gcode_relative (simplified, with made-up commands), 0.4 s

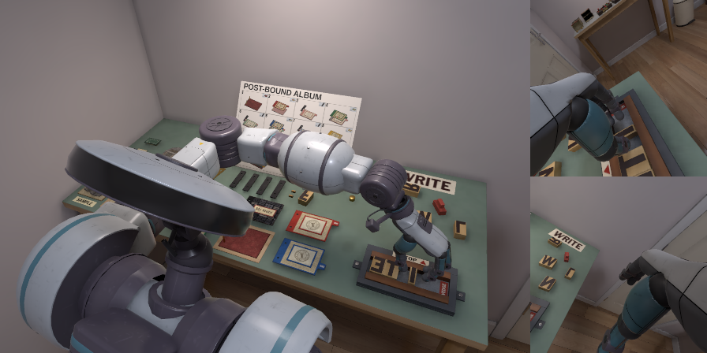R 605 -558 300, 0 0 -100, 100 0 0, 119, tips 21 -14 152, 30 130 154, 6 130 155. L 559 -324 55, -1 1 -100, -10 100 1, 33, tips 22 -29 153, 30 -83 154, 6 -83 154. Camera -74 -317 817, 65 42 -64, 50 -86 -6

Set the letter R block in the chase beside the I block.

T2 G91 G1 X49.5 Y13.0 Z30.5 A0.0 B-0.1 C-0.6 S67.3
T2 M100 (thumb) -0.1 13.4 0.0
T2 M100 (index) 0.1 -13.8 0.1
T2 M100 (middle) 0.0 -14.7 0.0
